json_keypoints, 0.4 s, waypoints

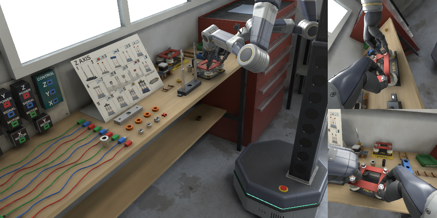R 386 55 79, 10 52 -85, 98 -19 -1, 6, tips 13 32 124, 15 61 126, 6 45 64, -10 41 57, -22 42 52. L 399 158 80, 22 8 -97, -32 95 0, 6, tips 15 -32 124, 15 -61 125, 7 -44 64, -10 -41 57, -22 -41 51. Base. Camera -336 1414 698, 56 -65 -51, -79 -61 -8
{"right": {"points": [374.7, -7.8, 181.1, 373.3, 57.0, 79.3, 399.1, 52.0, 79.1], "thumb": [13.4, 31.8, 124.5], "index": [15.5, 61.4, 125.7], "middle": [6.3, 44.7, 63.9], "ring": [-10.1, 41.5, 56.9], "little": [-22.0, 41.5, 51.7]}, "left": {"points": [372.5, 149.1, 196.6, 395.1, 170.5, 79.9, 403.5, 145.7, 79.9], "thumb": [14.9, -31.6, 124.4], "index": [15.4, -61.3, 125.4], "middle": [7.0, -44.3, 64.1], "ring": [-9.6, -41.3, 57.2], "little": [-22.0, -41.0, 51.4]}, "base": [0.0, 0.0, 0.000]}

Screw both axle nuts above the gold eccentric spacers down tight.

{"right": {"points": [408.2, -5.8, 180.5, 373.5, 49.2, 78.5, 403.1, 58.8, 78.3], "thumb": [13.4, 28.8, 124.5], "index": [15.5, 64.4, 125.7], "middle": [6.2, 44.4, 64.6], "ring": [-10.2, 41.3, 57.3], "little": [-21.8, 41.0, 52.1]}, "left": {"points": [380.6, 136.4, 196.4, 389.4, 167.7, 79.9, 411.0, 147.2, 79.8], "thumb": [15.9, -29.8, 124.3], "index": [15.5, -63.1, 125.3], "middle": [6.9, -43.9, 64.6], "ring": [-9.3, -40.9, 57.3], "little": [-21.9, -40.5, 51.2]}, "base": [0.1, 0.0, 0.000]}
